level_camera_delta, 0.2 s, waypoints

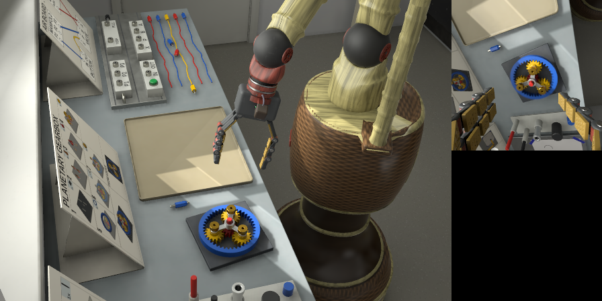R 68 867 921, -20 96 -22, 98 20 -1, 100. Base. Camera 1085, 3 67 74, 100 -4 0

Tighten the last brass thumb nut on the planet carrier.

done
